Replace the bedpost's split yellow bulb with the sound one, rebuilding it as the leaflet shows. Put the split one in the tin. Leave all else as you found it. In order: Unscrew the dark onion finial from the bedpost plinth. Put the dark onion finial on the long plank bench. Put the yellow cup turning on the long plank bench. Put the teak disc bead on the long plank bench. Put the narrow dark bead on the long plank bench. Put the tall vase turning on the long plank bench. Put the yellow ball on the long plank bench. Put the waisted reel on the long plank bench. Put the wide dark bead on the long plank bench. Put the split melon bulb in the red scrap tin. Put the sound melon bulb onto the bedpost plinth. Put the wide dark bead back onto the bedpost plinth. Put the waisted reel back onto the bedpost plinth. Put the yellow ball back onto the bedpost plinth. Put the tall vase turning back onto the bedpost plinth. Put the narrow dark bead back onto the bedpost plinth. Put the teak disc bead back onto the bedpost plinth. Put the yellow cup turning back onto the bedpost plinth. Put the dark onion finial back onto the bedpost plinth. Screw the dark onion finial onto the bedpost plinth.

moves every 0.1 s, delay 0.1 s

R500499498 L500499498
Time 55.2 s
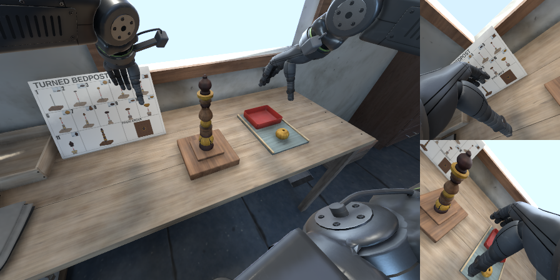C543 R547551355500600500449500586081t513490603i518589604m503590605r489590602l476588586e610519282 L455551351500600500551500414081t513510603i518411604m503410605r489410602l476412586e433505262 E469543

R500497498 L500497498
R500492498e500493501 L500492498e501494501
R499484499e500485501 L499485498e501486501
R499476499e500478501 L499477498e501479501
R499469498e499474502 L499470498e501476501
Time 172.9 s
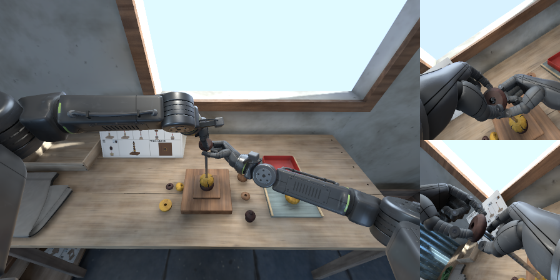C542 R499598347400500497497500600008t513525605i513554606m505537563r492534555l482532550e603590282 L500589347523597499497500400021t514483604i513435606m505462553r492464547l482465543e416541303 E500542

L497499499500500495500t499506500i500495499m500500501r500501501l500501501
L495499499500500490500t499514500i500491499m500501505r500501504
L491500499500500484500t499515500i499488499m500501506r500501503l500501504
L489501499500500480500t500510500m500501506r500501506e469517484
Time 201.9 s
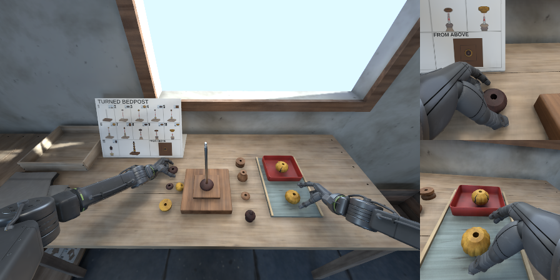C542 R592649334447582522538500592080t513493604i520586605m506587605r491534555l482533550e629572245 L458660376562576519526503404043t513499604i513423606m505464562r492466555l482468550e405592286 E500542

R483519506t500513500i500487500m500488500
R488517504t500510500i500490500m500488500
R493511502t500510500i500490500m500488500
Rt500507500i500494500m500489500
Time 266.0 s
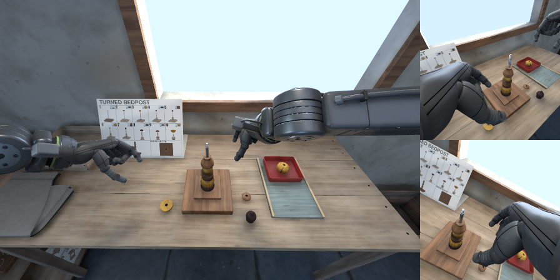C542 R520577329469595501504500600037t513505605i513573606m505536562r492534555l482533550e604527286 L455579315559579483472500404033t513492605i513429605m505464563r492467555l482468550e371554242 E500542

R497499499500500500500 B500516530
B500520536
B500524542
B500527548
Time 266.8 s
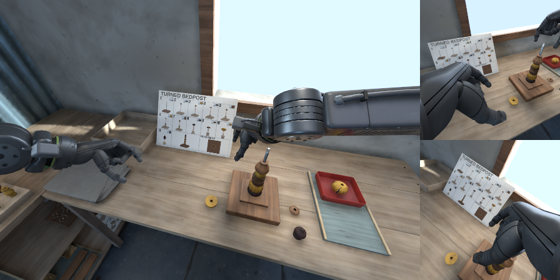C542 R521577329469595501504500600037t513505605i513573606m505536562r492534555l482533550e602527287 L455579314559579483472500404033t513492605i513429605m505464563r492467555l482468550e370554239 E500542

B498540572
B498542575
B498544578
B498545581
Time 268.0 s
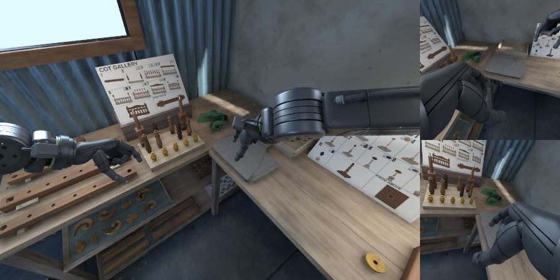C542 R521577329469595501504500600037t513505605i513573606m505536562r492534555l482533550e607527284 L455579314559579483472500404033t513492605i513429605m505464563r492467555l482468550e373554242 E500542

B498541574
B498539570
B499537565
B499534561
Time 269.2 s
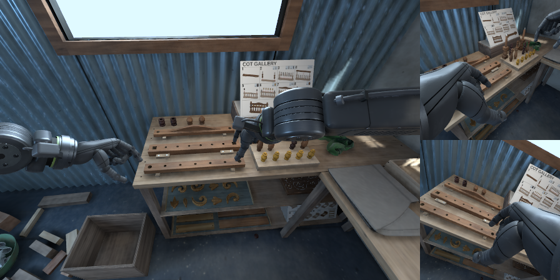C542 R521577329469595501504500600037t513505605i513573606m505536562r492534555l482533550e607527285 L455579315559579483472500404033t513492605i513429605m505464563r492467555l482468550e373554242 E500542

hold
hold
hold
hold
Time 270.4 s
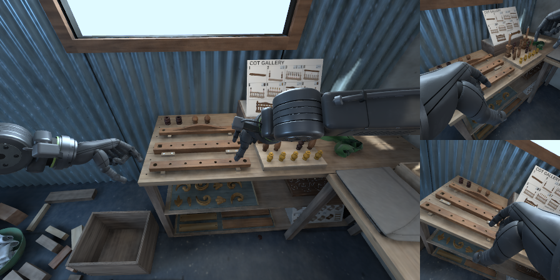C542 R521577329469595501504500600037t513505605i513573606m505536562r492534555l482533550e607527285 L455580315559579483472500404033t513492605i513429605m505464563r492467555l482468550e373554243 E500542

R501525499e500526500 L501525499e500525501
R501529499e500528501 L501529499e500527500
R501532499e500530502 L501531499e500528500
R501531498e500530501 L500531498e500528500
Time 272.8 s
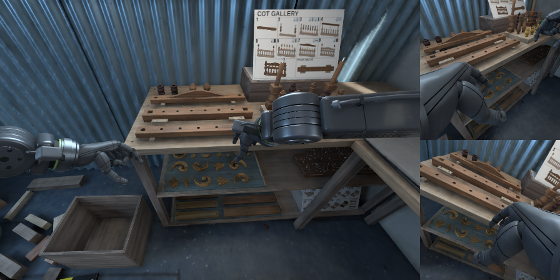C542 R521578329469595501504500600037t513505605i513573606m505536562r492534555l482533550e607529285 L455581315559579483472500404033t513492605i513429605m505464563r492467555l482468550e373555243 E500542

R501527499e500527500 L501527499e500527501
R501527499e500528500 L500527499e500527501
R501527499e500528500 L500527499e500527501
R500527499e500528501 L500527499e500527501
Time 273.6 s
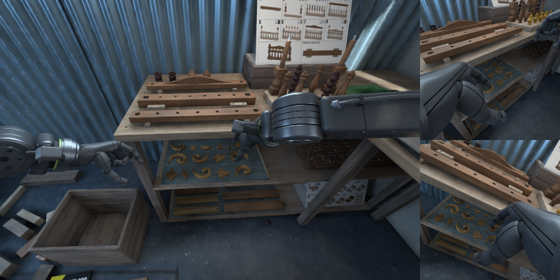C542 R521578329469595501504500600037t513505605i513573606m505536562r492534555l482533550e607529286 L455581315559579483472500404033t513492605i513429605m505464563r492467555l482468550e373555243 E500542

R501526499e500527500 L500526499e500527501
R500527499e500527500 L500527499e500527501
R500527500e500527501 L500527500e500527501
R500526500e500527500 L501526500e500527501
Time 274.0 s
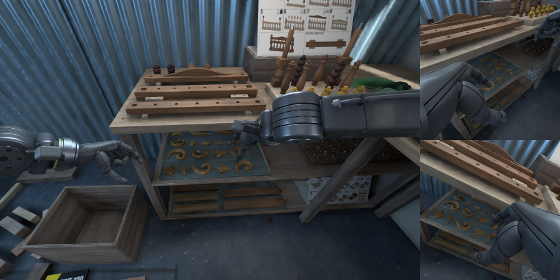C542 R521578329469595501504500600037t513505605i513573606m505536562r492534555l482533550e607528286 L455581315559579483472500404033t513492605i513429605m505464563r492467555l482468550e373554243 E500542

R501523499e500526499 L501523499e500527501
R501519499e500523498 L501519499e500525501
R501515499e500518499 L500514499e500520501
R500510499e500512500 L500510499e500513501
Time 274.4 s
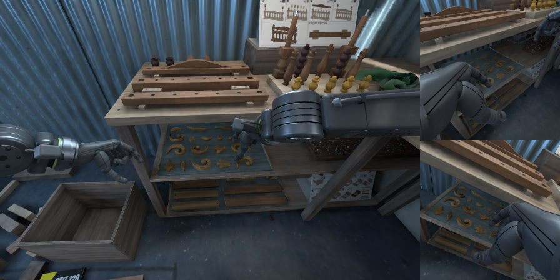C542 R521577329469595501504500600037t513505605i513573606m505536562r492534555l482533550e607527285 L455579315559579483472500404033t513492605i513429605m505464563r492467555l482468550e373554243 E500542

R500506499
hold
hold
hold
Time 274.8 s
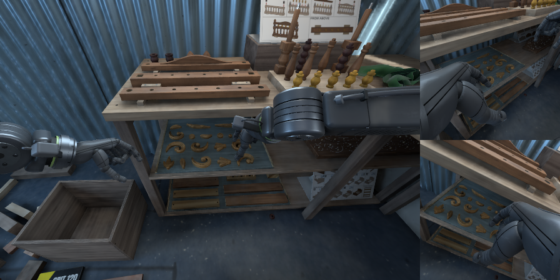C542 R521577329469595501504500600037t513505605i513573606m505536562r492534555l482533550e607527285 L455579315559579483472500404033t513492605i513429605m505464563r492467555l482468550e373554243 E500542

hold
L501501500
R501503499e500503500 L501503500e500503501
R501507499e500507500 L501507499e500507501
R501511499e500512500 L500511499e500513501
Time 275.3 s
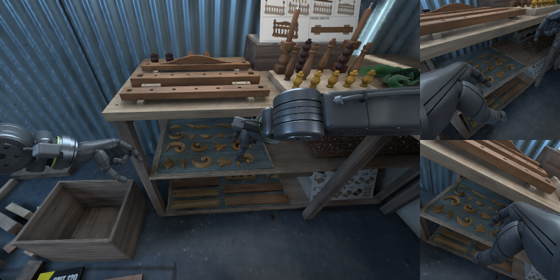C542 R521577329469595501504500600037t513505605i513573606m505536562r492534555l482533550e607527285 L455580315559579483472500404033t513492605i513429605m505464563r492467555l482468550e373554244 E500542

R500516500e500517500 L500516499e500518500
R500521500e500522500 L500521499e500522501
R500526500e500526501 L500525499e500525501
R501530499e500529501 L501530499e500527501
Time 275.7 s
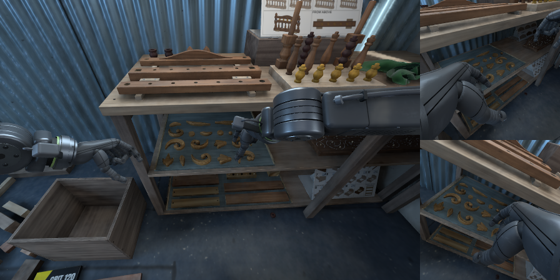C542 R521577329469595501504500600037t513505605i513573606m505536562r492534555l482533550e606526285 L455580315559579483472500404033t513492605i513429605m505464563r492467555l482468550e373553243 E500542

R501532499e500531502 L501532499e500528500
R501532499e500530502 L501532500e500528501
R500529499e500529501 L500529500e500527501
R500527499e500527501 L500527499e500527501
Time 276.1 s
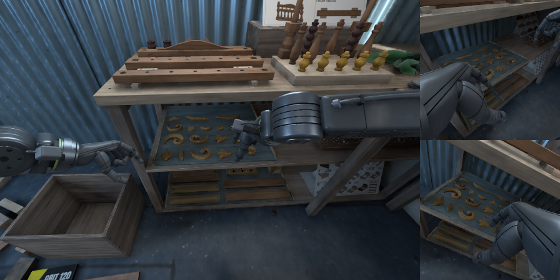C542 R521579329469595501504500600037t513505605i513573606m505536562r492534555l482533550e607528286 L455581315559579483472500404033t513492605i513429605m505464563r492467555l482468550e373554243 E500542

R500527499e500527500 L500526499e500527500
R500526499e500527500 L500525499e500527501
R501526500e500527500 L501526499e500527501
R501525500e500527500 L501526499e500527501
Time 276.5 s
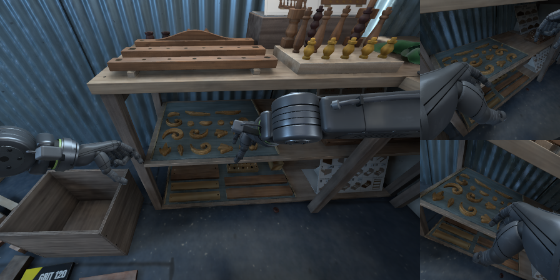C542 R521579329469595501504500600037t513505605i513573606m505536562r492534555l482533550e606528286 L455581315559579483472500404033t513492605i513429605m505464563r492467555l482468550e373554243 E500542

R501527500e500527500 L501527499e500527501
R500526499e500527500 L500526499e500527501
R500526499e500527500 L500526500e500527501
R500527499e500528501 L500527500e500527501
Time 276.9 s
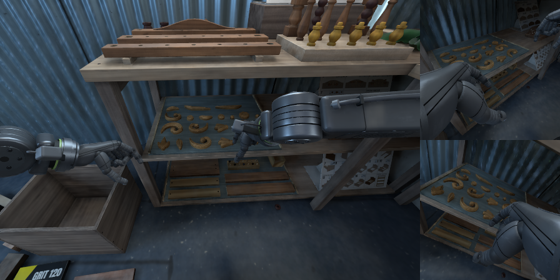C542 R521578329469595501504500600037t513505605i513573606m505536562r492534555l482533550e607528286 L455581315559579483472500404033t513492605i513429605m505464563r492467555l482468550e373554243 E500542

R500527499e500527500 L500527500e500527501
R500526499e500527500 L500526499e500527501
R500527499e500527500 L501527499e500527500
R501526500e500527500 L501526499e500527500
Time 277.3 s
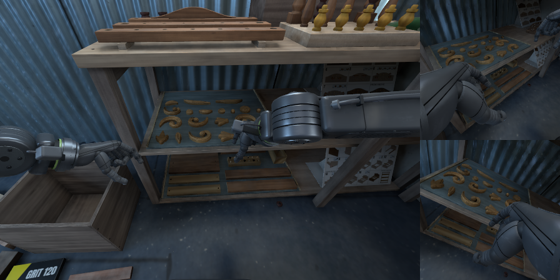C542 R521578329469595501504500600037t513505605i513573606m505536562r492534555l482533550e606528286 L455581315559579483472500404033t513492605i513429605m505464563r492467555l482468550e373554243 E500542

R501526500e500527500 L501526499e500527501
R501526500e500528500 L500526500e500527501
R500526499e500527500 L500525500e500527501
R500526499e500527500 L500526500e500527501
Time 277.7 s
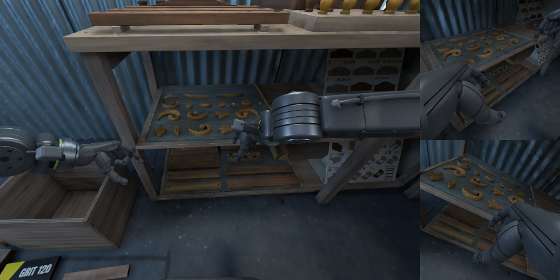C542 R521578329469595501504500600037t513505605i513573606m505536562r492534555l482533550e607528286 L455581315559579483472500404033t513492605i513429605m505464563r492467555l482468550e373554243 E500542

R500526499e500527500 L500526499e500527500
R500526500e500527500 L500526499e500527500
R500527500e500528500 L500527499e500527500
R500528500e500528500 L501527499e500527501
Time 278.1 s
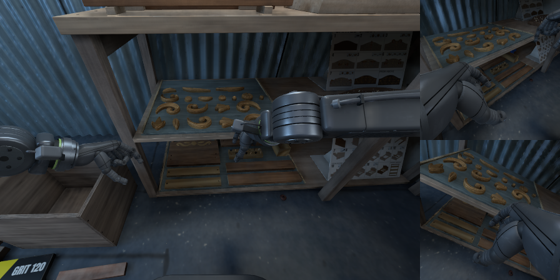C542 R521578329469595501504500600037t513505605i513573606m505536562r492534555l482533550e606528286 L455581315559579483472500404033t513492605i513429605m505464563r492467555l482468550e373554243 E500542

R501527499e500528500 L501527500e500527501
R501526499e500527500 L501526500e500527501
R501526499e500527500 L500526500e500527501
R500526500e500527500 L500526499e500527500
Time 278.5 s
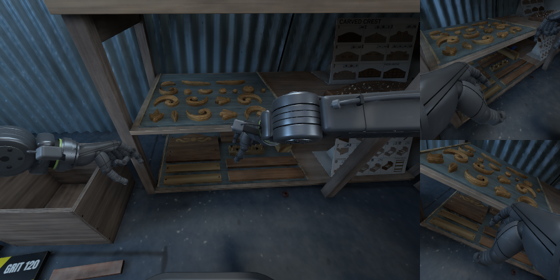C542 R521578329469595501504500600037t513505605i513573606m505536562r492534555l482533550e607528286 L455581315559579483472500404033t513492605i513429605m505464563r492467555l482468550e373554244 E500542

R500525500e500527500 L500525499e500527500
R500522500e500525499 L500522499e500527501
R500518499e500521499 L500518500e500524501
R500513499e500516499 L500513500e500518501
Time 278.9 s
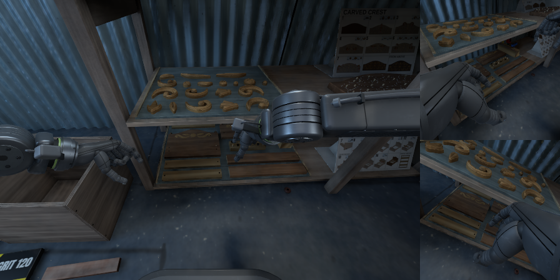C542 R521577329469595501504500600037t513505605i513573606m505536562r492534555l482533550e606528285 L455580315559579483472500404033t513492605i513429605m505464563r492467555l482468550e373554244 E500542

hold
hold
hold
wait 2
Rt500498500i500503500
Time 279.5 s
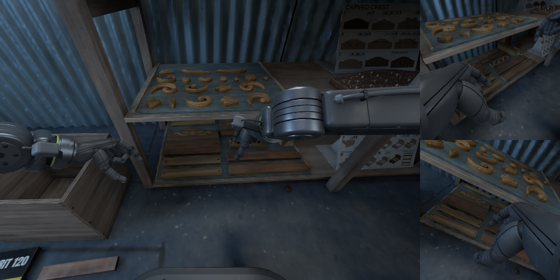C542 R521577329469595501504500600037t513505605i513574606m505536562r492534555l482533550e606527285 L455579315559579483472500404033t513492605i513429605m505464563r492467555l482468550e373554244 E500542

Rt500493500i500507500
Rt500488499i500513499
Rt500491500i500512498
Rt500491498
Ri500503499
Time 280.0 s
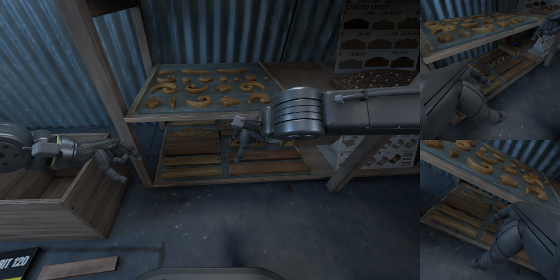C542 R521577329469595501504500600056t513493604i513587604m505536562r492534555l482533550e606527285 L455579315559579483472500404033t513492605i513429605m505464563r492467555l482468550e373554244 E500542

Rt500496499
Ri500501500
hold
hold
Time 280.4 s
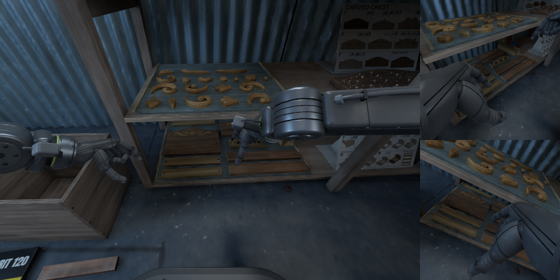C542 R521577329469595501504500600061t513489603i513589604m505536562r492534555l482533550e606527285 L455579315559579483472500404033t513492605i513429605m505464563r492467555l482468550e373554244 E500542

R507506501500503500500t500508501i500496501
R515513503500506500500t500511498i500491500
R528526506500511500500t500512494i500489496
R539535509500516500500t500512488i500487489
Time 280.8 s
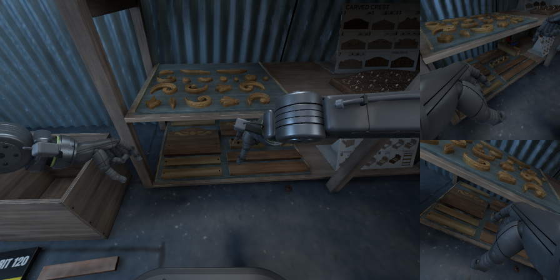C542 R526582331469595503512500599042t513502600i513577602m505536562r492534555l482533550e609530284 L455579315559579483472500404033t513492605i513429605m505464563r492467555l482468550e373554244 E500542

R546543511500519500500t500510489i500489488
R550546511500521500500t500503499i500498499r500500499e519527487
R551547511500522500500t500500498i500501498r500499500e517527487
R551547511500522500500t500501498i500501499r500500501e517525486
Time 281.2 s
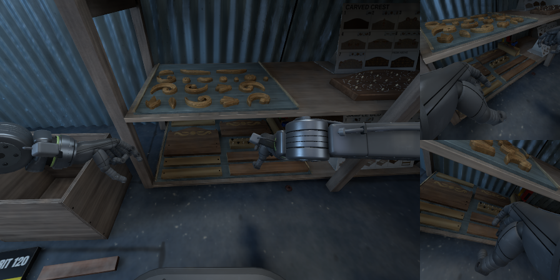C542 R540595334470595509532501595033t513508595i513572596m505536562r492534555l482533550e615539280 L455579315559579483472500404033t513492605i513429605m505464563r492467555l482468550e373554244 E500542

R552548512500522499500t500503498i501496497m500500499r500500499l501500499e514525488
R552548512501522499500t500500499i500499498m500500501r500501500l501500500e512524489
R551548512501522499500t499500500i500499500m500500501e510522491
R551548512500522499500t500503499i500498500m500500499r500500499l500500499
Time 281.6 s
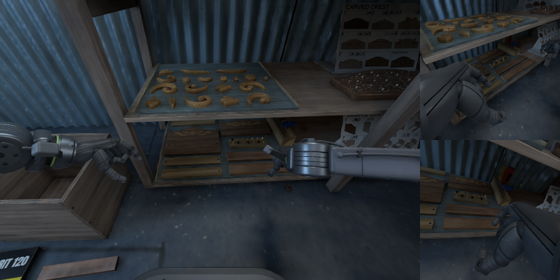C542 R560613339474595517557500582031t513510592i513569593m505536563r492534555l482533550e620547276 L455579315559579483472500404033t513492605i513429605m505464563r492467555l482468550e373554244 E500542

R551547512500522500500t500500499i500501500m500501500r500499500l500499500
R551547511500522500500t500502500i500498499m500500499r500500499
R548544511501521500500t500502500i500497499m500500497r500500498l500500498
R544541510501521499500m500500497e497515505
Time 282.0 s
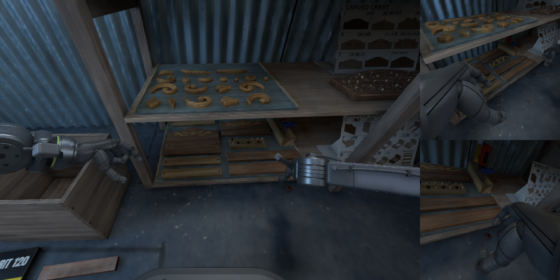C542 R576629343479595523575501566027t513512592i513567592m505537560r492534554l482533548e621554274 L455579315559579483472500404033t513492605i513429605m505464563r492467555l482468550e373554244 E500542

R537534509500522499500t500503499i500496498m500500497r500500498l501500498e494510510
R529528507500522499500t500498499i500502499m500500503r500500502l500500501
R523524507500522499500r500500502
R522525507500520500500l500500502
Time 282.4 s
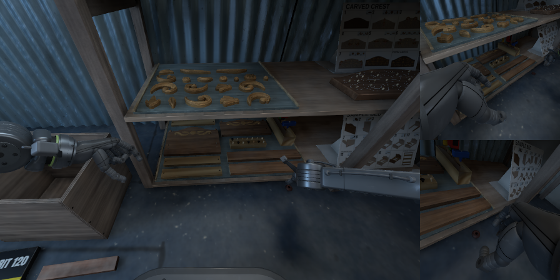C542 R585637345485595527588500548027t513512591i513567591m505536561r492534554l482533548e619557278 L455579315559579483472500404033t513492605i513429605m505464563r492467555l482468550e373554244 E500542

R525533511500514500500r500500501
R529542515l500500501e492524507
R530551519
R528557522
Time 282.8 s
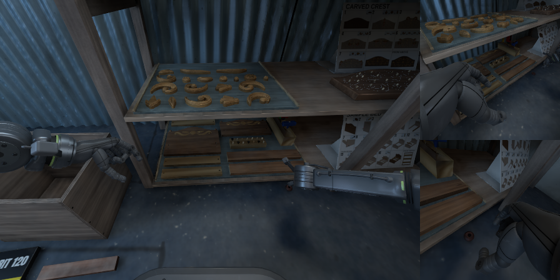C542 R594650350488595528593501537029t513511591i513568591m505537562r492534555l482533550e616564281 L455579315559579483472500404033t513492605i513429605m505464563r492467555l482468550e373554244 E500542

R523560524e478540514
R518559524
R512549521
R507536516
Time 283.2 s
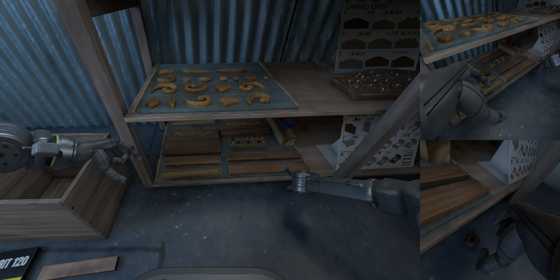C542 R602671358488595528593501537029t513511591i513568591m505537562r492534555l482533550e608577286 L455579315559579483472500404033t513492605i513429605m505464563r492467555l482468550e373554244 E500542

R503521509
hold
hold
hold
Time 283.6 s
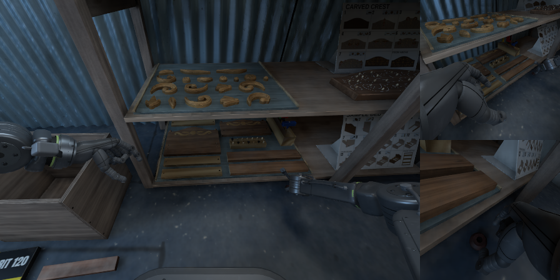C542 R602675360488595528593501537029t513511591i513568591m505537562r492534555l482533550e604581288 L455579315559579483472500404033t513492605i513429605m505464563r492467555l482468550e373554244 E500542

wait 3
R499499501
hold
hold
R500500501
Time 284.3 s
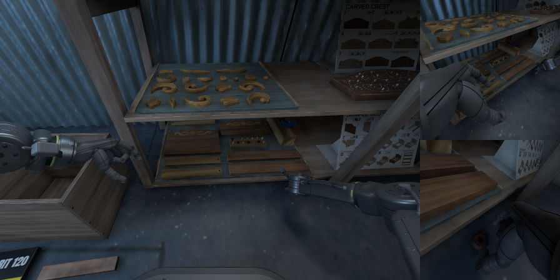C542 R602675360488595528593500537029t513511591i513568591m505537562r492534555l482533550e604581288 L455579315559579483472500404033t513492605i513429605m505464563r492467555l482468550e373554244 E500542

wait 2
R500499500
R500500500
R498506502
R497513505
R496516506
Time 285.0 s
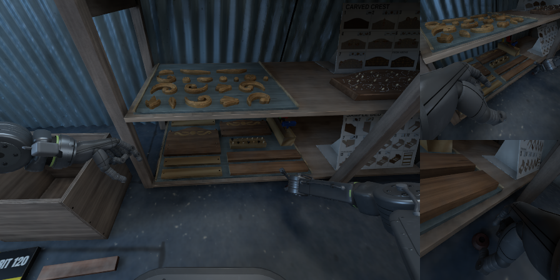C542 R601677361488595528593501537029t513511591i513568591m505537562r492534555l482533550e602583289 L455579315559579483472500404033t513492605i513429605m505464563r492467555l482468550e373554244 E500542

R496516505
R498513503
R499510501
R500507500
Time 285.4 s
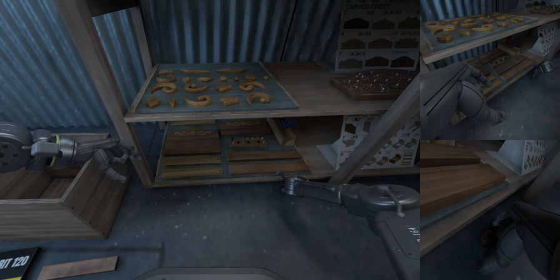C542 R601682362488595528593501537029t513511591i513568591m505537562r492534555l482533550e598587290 L455579315559579483472500404033t513492605i513429605m505464563r492467555l482468550e373554244 E500542

hold
hold
hold
hold
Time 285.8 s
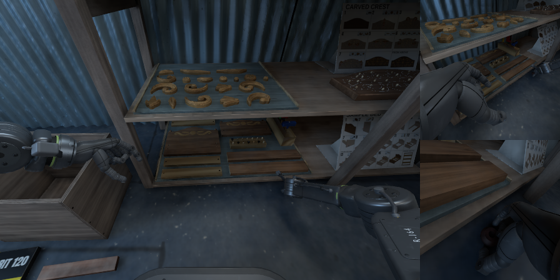C542 R601682362488595528593500537029t513511591i513568591m505537562r492534555l482533550e598588290 L455579315559579483472500404033t513492605i513429605m505464563r492467555l482468550e373554244 E500542

hold
R499500500496500498500
R499500500492500497500
R499501500489500496500
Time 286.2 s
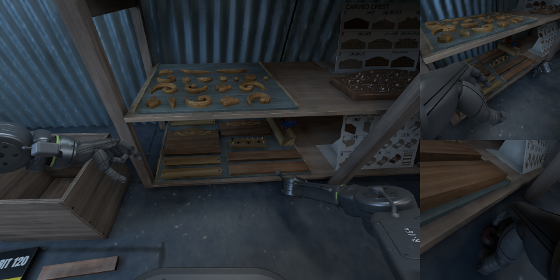C542 R601683362490596525593500537029t513511591i513568591m505537562r492534555l482533550e597588291 L455579315559579483472500404033t513492605i513429605m505464563r492467555l482468550e373554244 E500542

R499501501489500496500
R500501500492500497500
hold
R500501500
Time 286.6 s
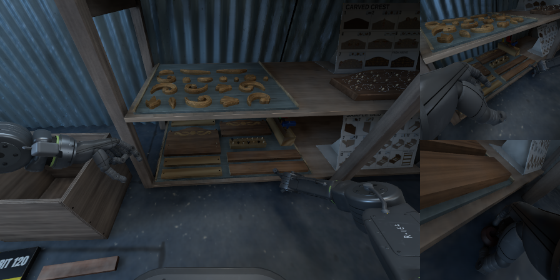C542 R601683362493599515593501537029t513511591i513568591m505537562r492534555l482533550e594588293 L455579315559579483472500404033t513492605i513429605m505464563r492467555l482468550e373554244 E500542

hold
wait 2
Rt500505500i500495500
hold
Ri501495500
